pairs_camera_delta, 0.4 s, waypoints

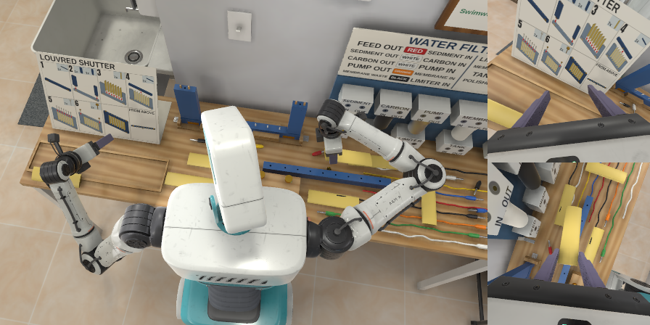R 288 -31 1290, 22 38 90, 3 92 -40, 49. L -496 -59 1341, 10 -33 94, 87 -43 -25, 96. Base. Camera 2106, 0 -42 -91

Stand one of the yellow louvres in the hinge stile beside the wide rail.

R: position x=-149 y=-50 z=-17 rotation rx=+6.5 ry=-10.0 rz=+20.6 grip=-11 | L: position x=+0 y=+0 z=+0 rotation rx=+0.0 ry=+0.0 rz=+0.0
